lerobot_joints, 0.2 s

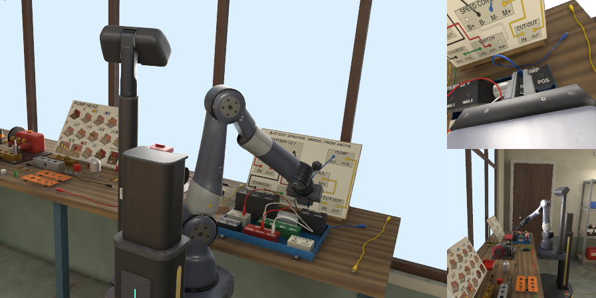R joints 46 15 110 68 37 -96, 454 -234 118, 76 0 -64, 0 -100 0, 10. Torso joints 364. Base. Camera -979 -548 674, 88 40 -26, 43 -90 7
{"j1.pos": 46.4, "j2.pos": 14.9, "j3.pos": 109.9, "j4.pos": 67.5, "j5.pos": 36.9, "j6.pos": -96.5, "grip.pos": 10, "t1.pos": 363.8, "forward.pos": 0.0, "left.pos": 0.0, "turn_left.pos": 0.0}

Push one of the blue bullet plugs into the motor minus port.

{"j1.pos": 46.2, "j2.pos": 16.0, "j3.pos": 110.8, "j4.pos": 70.2, "j5.pos": 36.0, "j6.pos": -99.6, "grip.pos": 0, "t1.pos": 363.8, "forward.pos": 0.2, "left.pos": -0.1, "turn_left.pos": 0.0}
